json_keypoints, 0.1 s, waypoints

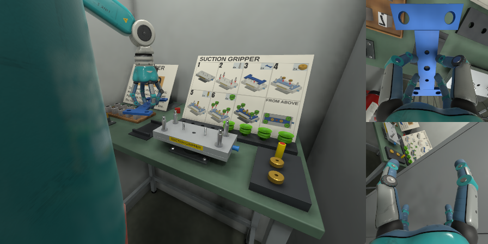R 419 -252 300, 39 91 -16, 91 -36 20, 126, tips 0 -73 123, 72 0 123, 0 72 123, -72 0 123. L 280 582 106, 0 -1 -100, 100 5 -1, 48, tips 0 31 123, 31 0 122, 0 -31 123, -31 0 123. Base. Head 59 23. Camera 124 79 254, 47 79 -40, 86 -52 0
{"right": {"points": [372.4, -361.1, 320.0, 352.8, -226.4, 285.3, 485.9, -278.6, 315.0], "thumb": [0.0, -72.6, 123.2], "index": [72.4, 0.0, 123.3], "middle": [0.0, 72.4, 123.3], "ring": [-72.4, 0.0, 123.3]}, "left": {"points": [280.2, 582.3, 226.1, 313.6, 583.2, 105.9, 245.6, 580.0, 106.2], "thumb": [0.0, 30.6, 122.6], "index": [30.9, 0.0, 122.3], "middle": [0.0, -30.9, 122.7], "ring": [-30.7, 0.0, 122.8]}, "base": [0.0, 0.0, 0.000], "head": [1.029, 0.409]}

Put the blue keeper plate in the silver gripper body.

{"right": {"points": [372.7, -361.6, 320.5, 353.1, -226.9, 285.9, 486.2, -279.1, 315.6]}, "left": {"points": [281.1, 582.1, 240.6, 306.5, 585.5, 120.3, 253.6, 577.5, 120.8], "thumb": [0.0, 14.0, 116.9], "index": [9.2, 0.0, 114.1], "middle": [0.0, -8.0, 113.9], "ring": [-7.9, 0.0, 113.9]}, "base": [0.0, 0.0, 0.001]}
